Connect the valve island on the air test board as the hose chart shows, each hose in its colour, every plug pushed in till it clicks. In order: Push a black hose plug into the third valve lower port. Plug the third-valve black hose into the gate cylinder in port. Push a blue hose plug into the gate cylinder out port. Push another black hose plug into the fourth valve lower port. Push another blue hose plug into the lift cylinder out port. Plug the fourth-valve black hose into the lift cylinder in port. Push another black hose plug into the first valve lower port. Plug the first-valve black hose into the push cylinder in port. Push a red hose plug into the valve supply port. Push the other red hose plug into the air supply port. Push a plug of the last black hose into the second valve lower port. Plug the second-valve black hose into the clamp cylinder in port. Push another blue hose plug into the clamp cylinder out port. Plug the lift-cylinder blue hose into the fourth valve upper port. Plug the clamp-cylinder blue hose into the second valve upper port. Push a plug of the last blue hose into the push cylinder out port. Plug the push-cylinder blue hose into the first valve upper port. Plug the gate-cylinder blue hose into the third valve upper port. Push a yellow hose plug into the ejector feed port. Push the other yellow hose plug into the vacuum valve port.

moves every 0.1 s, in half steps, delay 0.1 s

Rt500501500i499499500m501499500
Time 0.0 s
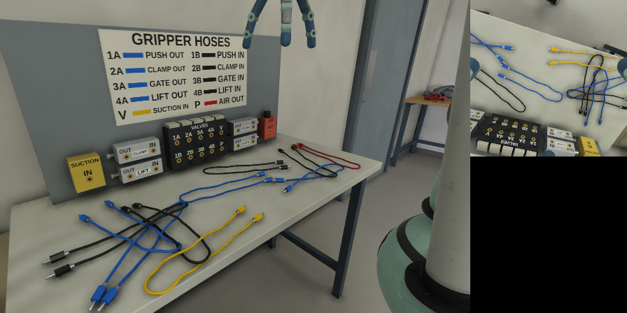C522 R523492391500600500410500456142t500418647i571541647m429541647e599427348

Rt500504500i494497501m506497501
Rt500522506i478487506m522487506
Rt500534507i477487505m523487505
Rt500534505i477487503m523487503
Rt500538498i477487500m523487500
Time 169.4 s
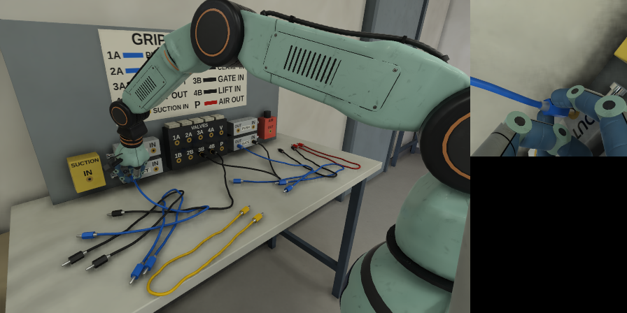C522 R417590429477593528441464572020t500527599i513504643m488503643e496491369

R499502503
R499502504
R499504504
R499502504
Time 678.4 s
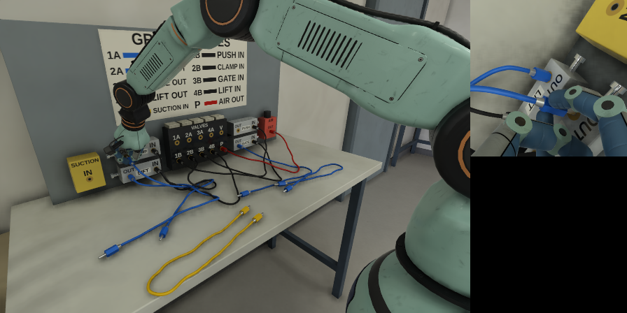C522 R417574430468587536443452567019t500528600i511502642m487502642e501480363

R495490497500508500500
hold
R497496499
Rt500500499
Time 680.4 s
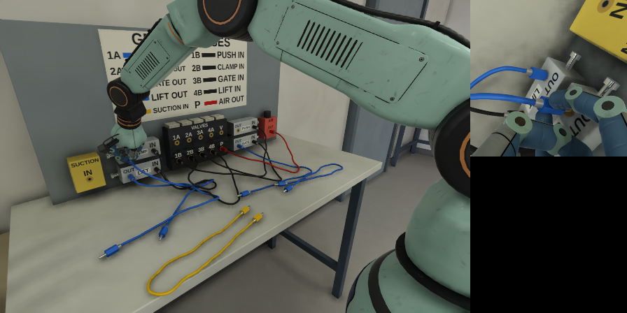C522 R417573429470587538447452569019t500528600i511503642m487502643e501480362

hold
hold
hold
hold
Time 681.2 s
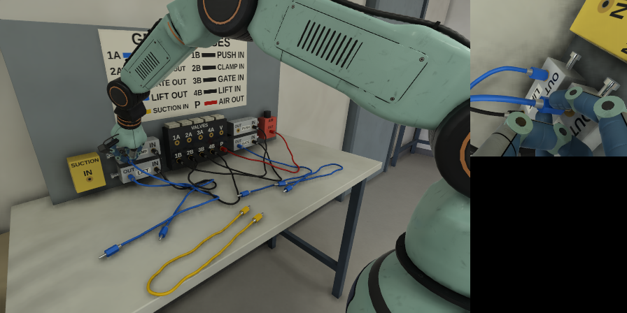C522 R417573429470588538447452569019t500528600i511503642m487502643e501480362

hold
R499496503494502494500
R497492505487502487500
R494492506
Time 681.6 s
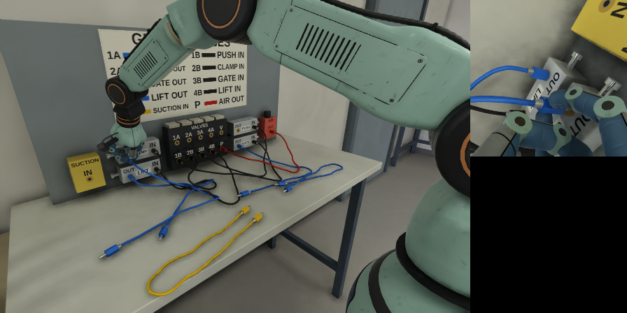C522 R417572429473590535446456571019t500528600i511503642m487502643e500481362

R492496509497500497500
R490494509
R489496512
R489496512501500502500
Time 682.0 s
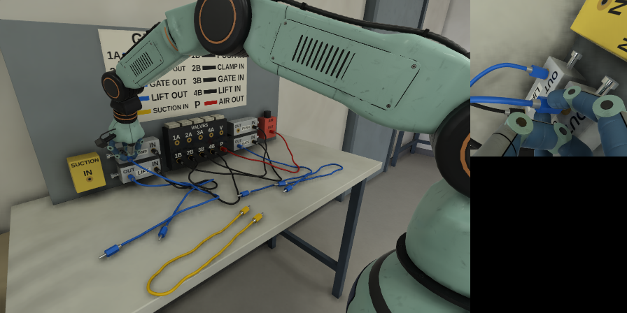C522 R416571431476592532444460573019t500528600i511501642m486500642e498486364

R489498512
hold
hold
R500498500
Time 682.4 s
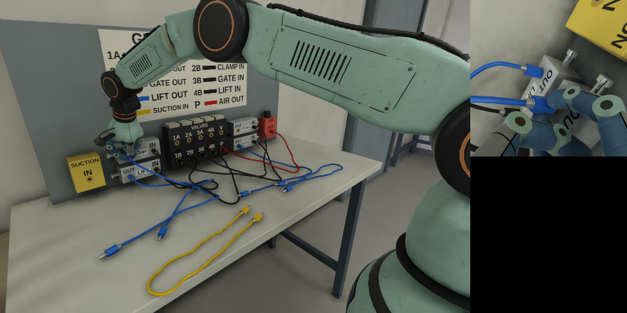C522 R414571432476592532444460573019t500528600i511501642m486499642e498489364

R504498494
hold
hold
hold
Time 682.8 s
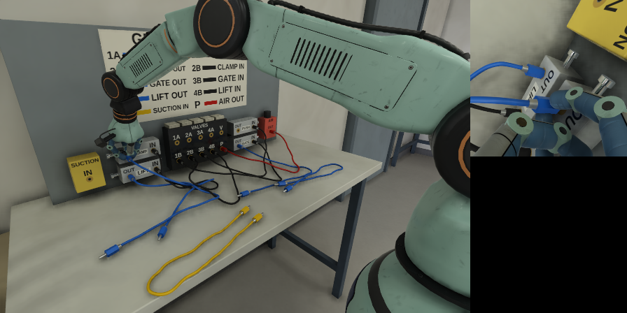C522 R415572432476591533445459573020t500528600i511504643m486502643e498487364

R500500500
R499502503
R496502506
R494500508
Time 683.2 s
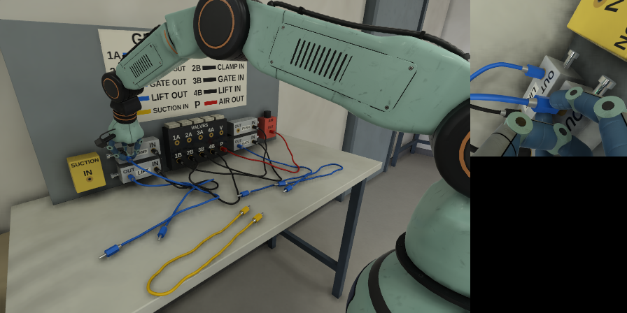C522 R415572432476591533445459573020t500528600i511504642m486502643e498488364

R494500508
R496498506
R499498503
R502498499
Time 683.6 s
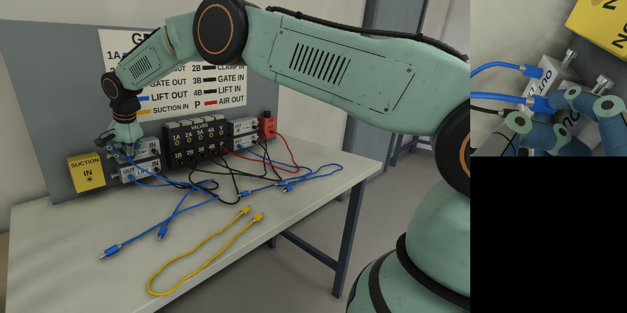C522 R414572432476591532445460573019t500528600i511502642m487500642e497490365

hold
hold
Rt500500499i506503499m495503499
Rm494504499
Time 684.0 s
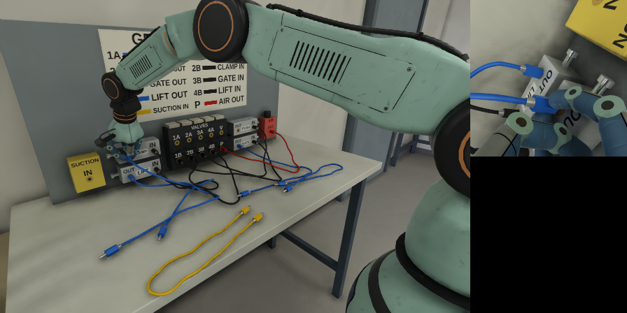C522 R414572432476591533445459573019t500528600i511502642m487501642e498489365

Ri506504499
Rt500500501i507505500m493505500
Ri506506503m495506503
Rt500500502i502504504m499505504
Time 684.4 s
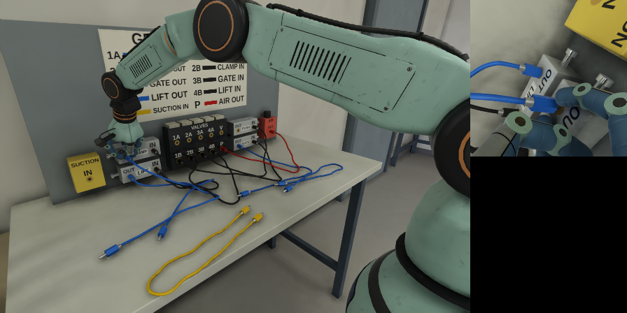C522 R414572432475591533445459573030t500528600i519507641m480506641e498489365

Rt500500502i498502503m504504503
Ri495502502m508506502
Ri494503502m509508502
Ri495505502m506509502
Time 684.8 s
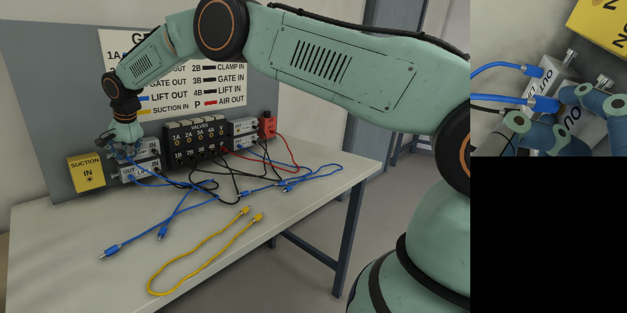C522 R414572432476591533445459573029t500528602i518509645m482509645e498489364

Ri499507502m501511502
Ri503508502m496511501
R499500503i507508501m494508500
R505500496501498502500
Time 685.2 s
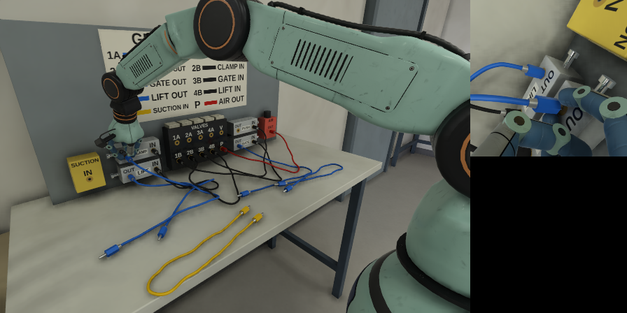C522 R415572432476591533445459573029t500528602i517511646m484512646e498488364

R511502488503496503500
R516502484i501496499m497495500
R517504482503498501500m500493500
R518502484503496503500i498495500
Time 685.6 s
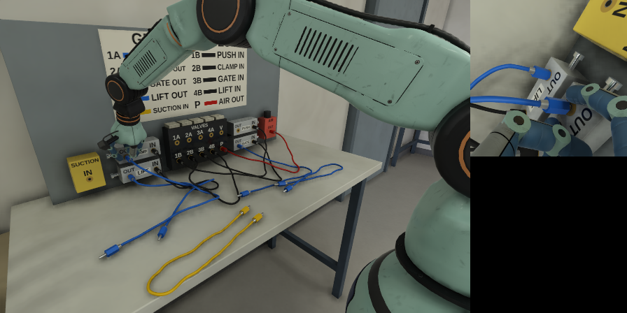C522 R417572429473590534444457571037t500528602i522514646m478514647e500483363

R513502487503496503500i498499500m502499500
hold
hold
Ri496498500m504499500
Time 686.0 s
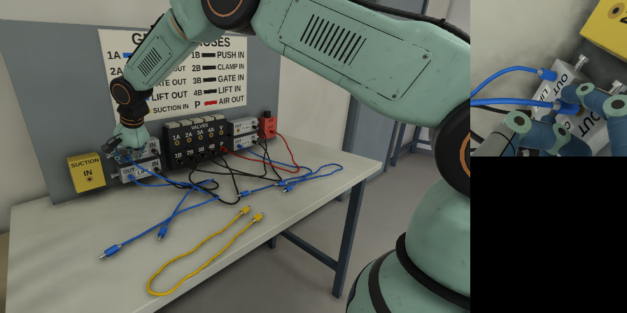C522 R419572427471589535444454569033t500528602i520511646m480511646e502477362

Ri494497501m506497501
Ri494497501m506497501
Ri494497501m506496501
Ri492496499m508495499
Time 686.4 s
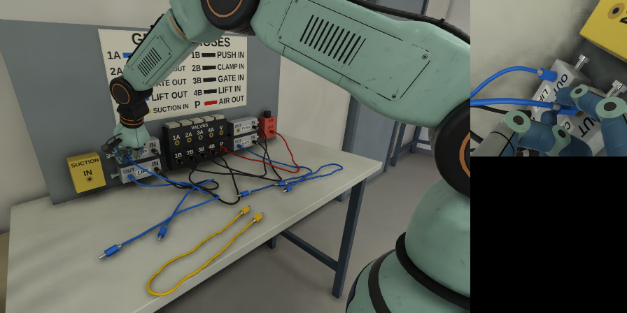C522 R419573427471589535444455569026t500528602i515508647m485509648e502478362

Ri491495498m509495498
Ri491495497m510495496
Ri490496497m510495496
Ri488497496
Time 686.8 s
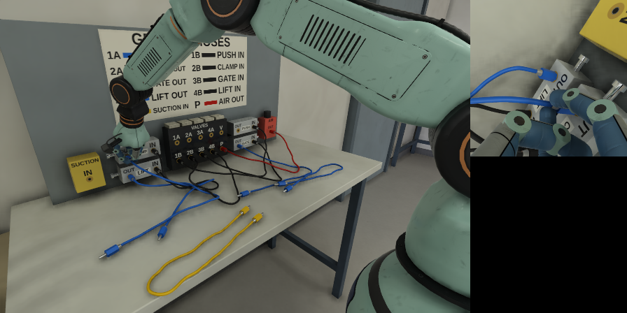C522 R419572427471589535444455569017t500528602i510504647m490505648e502478362

Ri486498495
Rt500500498i484498492
Rt500500497i484499492
hold
R501502502
R499500503
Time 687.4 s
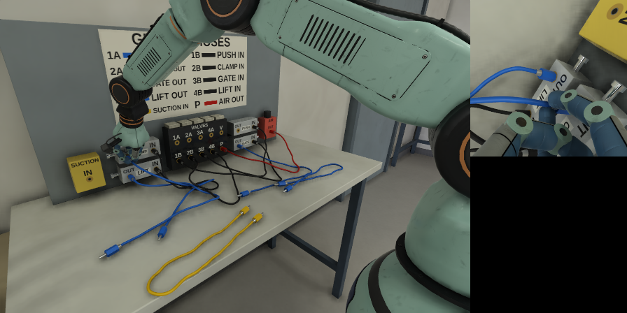C522 R419572427471589535444455569016t500528599i508503647m489504648e502478362

R494498508
R491498511
R490496514
R487496517t500500503i496505498
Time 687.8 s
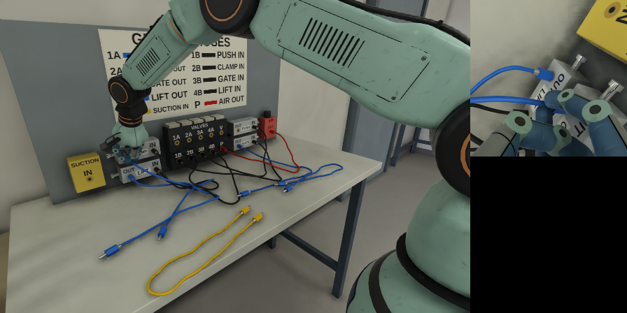C522 R418572428472589535443455569015t500528599i507499646m488500647e501479362

R486496521t500500502i495510498
R486496521t500500499i498512500
R485498520i499513502
R487504517i500513505
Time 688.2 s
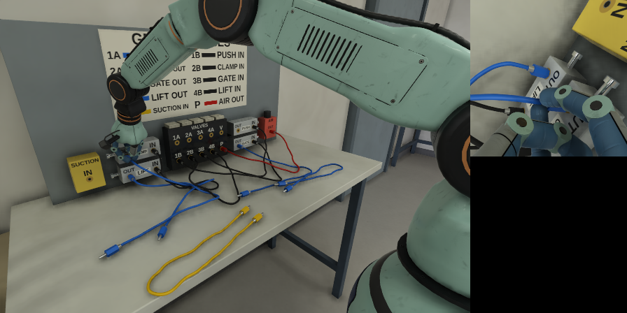C522 R417571430472590534443456569017t500528600i509494642m490494645e500482363

R487502513i499512505
R487500511
R487498511
R489496512
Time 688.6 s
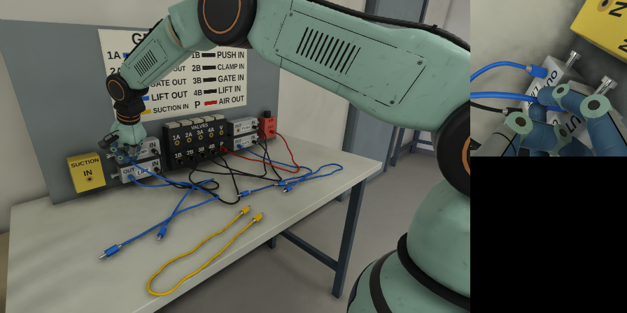C522 R416571430472590534443456569019t500528599i509491642m491492644e500483363

hold
hold
hold
Ri497511503
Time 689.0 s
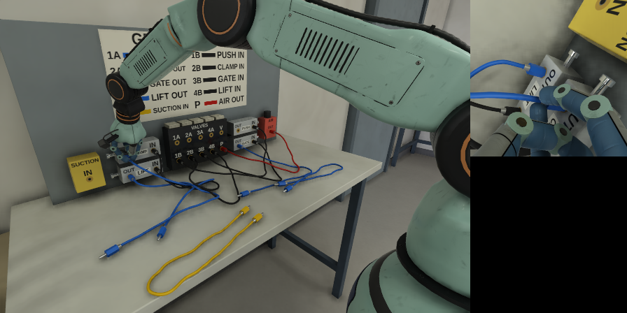C522 R416571431472590534443456569018t500528599i510493644m491493645e500483364

Rt500499500
R494500506i499512504
R502502499i500513505
R510506491t500500501i501513505
R514508485t500501501i500513504
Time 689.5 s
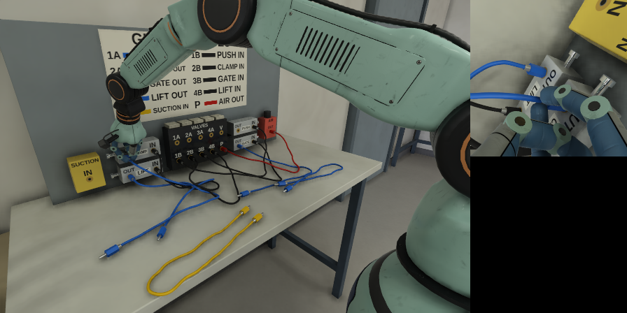C522 R416571430472589535443455569016t500527599i510495645m491495646e500482363

R513508483
R509508489t500501501i492501496
Rt500501502i489497494
Rt500500501i488495494
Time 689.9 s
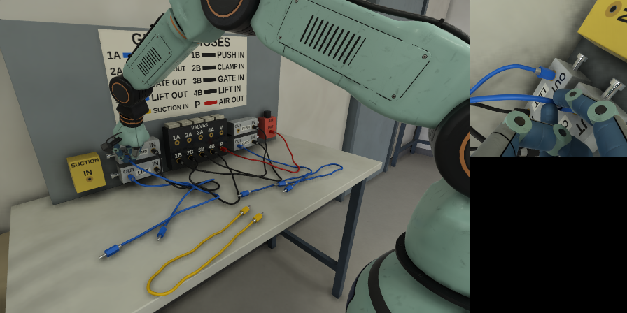C522 R419572427471589535444454569017t500528600i511508649m494504647e502478362

Rt500499499i490495495
Rt500499498i503504499m494504500
Ri505505499
Ri506505499m494504499
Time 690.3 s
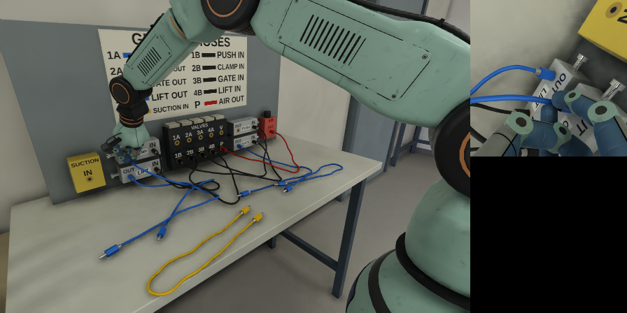C522 R419572427471589535444454569017t500528600i510508648m493505647e502478362

Ri508504500m493503499
Ri506501501m493503500
Rt500501501i504500500m493503501
Rt500501502i502499500
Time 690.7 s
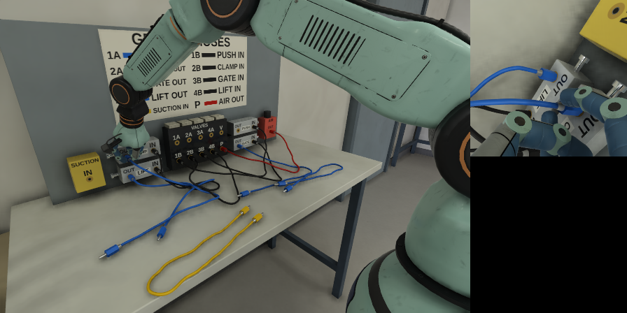C522 R419573427471589535444455569029t500527599i518512647m485510646e502478362

Rt500501502
Rt500500502
hold
hold
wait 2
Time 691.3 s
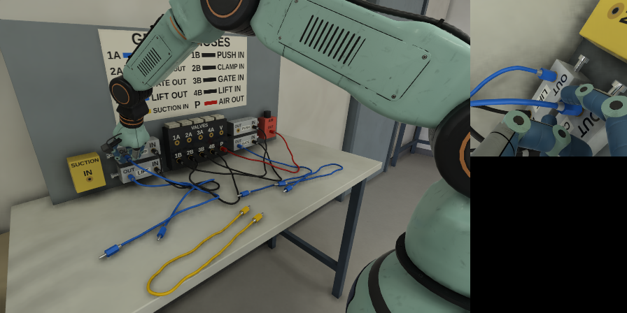C522 R419573427471589535444455569033t500528602i520511647m481512647e502478362

R513486477499494498500
R528472451499484492500
R538464429501464483500
R540466415499442477500
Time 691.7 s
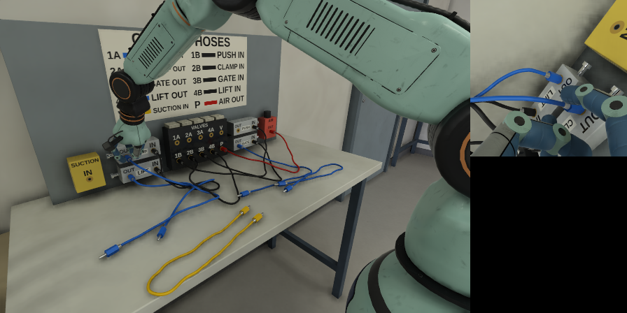C522 R423569420472590533436457563033t500528602i520511647m481512647e504472359

R536476410498428475500
R532486410498422475500
R526492412498420480500
R521498415496420482500
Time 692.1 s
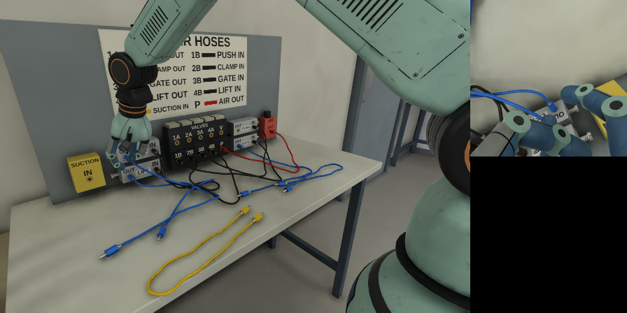C522 R430564400474595518406471519033t500528603i520511647m481512647e510460353

R521500415496418487500
R521502415494418489500
R521510415494418494500
R521524415492420494500
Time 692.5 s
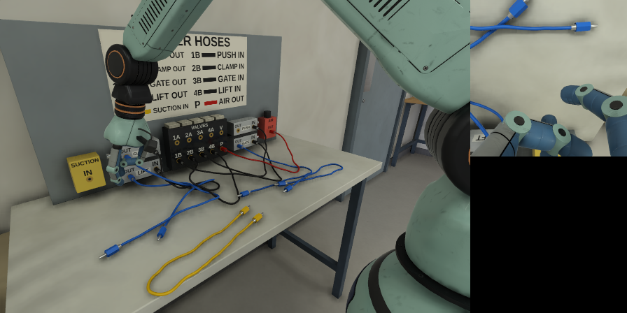C522 R435564381477597501410479462033t500528602i520511647m481512647e513454348

R518546425488424496500
R515566436486434496500
R510572455489456497500
R505562471493478498500
